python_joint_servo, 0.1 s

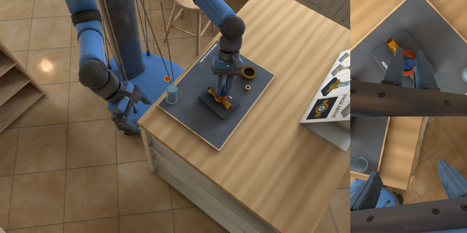R joints 22 2 114 26 -97 130, 502 -283 151, 43 30 -85, 57 -82 0, 94. L joints -17 12 92 14 -73 156, 587 11 108, 42 -37 -83, -65 -76 0, 21. Torso joints 794. Base. Camera 838 -433 956, -30 27 -92, 62 78 2
right.servo_j([0.390, 0.037, 1.982, 0.456, -1.687, 2.272])
right.gripper.move(0.094)
left.servo_j([-0.291, 0.215, 1.602, 0.242, -1.276, 2.718])
left.gripper.move(0.021)
torso.move(0.794)
base.move(0.000, 0.000, 0.000)

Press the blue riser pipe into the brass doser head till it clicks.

right.servo_j([0.389, 0.037, 1.981, 0.455, -1.686, 2.271])
left.servo_j([-0.290, 0.215, 1.602, 0.243, -1.279, 2.717])
left.gripper.move(0.029)
